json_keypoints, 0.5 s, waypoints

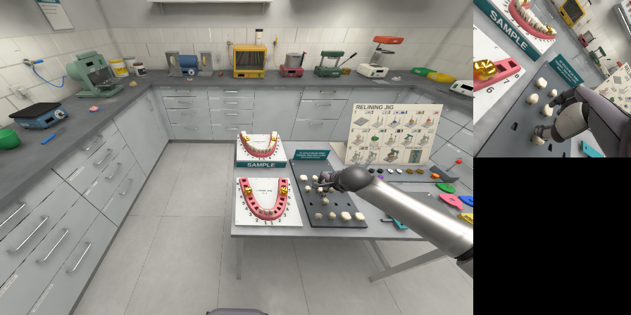R 507 -316 65, -1 1 -100, 98 -20 -1, 26, tips 13 13 105, 13 66 105, 5 37 62, -8 34 56. Base. Camera 134 -1 566, 74 1 -67, 2 -100 0
{"arm": {"points": [507.6, -317.1, 185.1, 484.3, -311.8, 65.2, 529.5, -321.0, 64.9], "thumb": [12.8, 12.6, 104.6], "index": [12.8, 65.7, 105.1], "middle": [4.8, 36.9, 61.9], "ring": [-8.1, 33.5, 55.6]}, "base": [0.0, 0.0, 0.000]}

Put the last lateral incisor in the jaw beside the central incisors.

{"arm": {"points": [542.0, -437.4, 176.5, 518.5, -436.8, 56.7, 564.3, -437.8, 56.4], "thumb": [12.9, 12.6, 104.6], "index": [12.8, 65.3, 105.1], "middle": [4.8, 36.9, 62.0], "ring": [-8.1, 33.5, 54.9]}, "base": [0.0, -0.1, 0.000]}
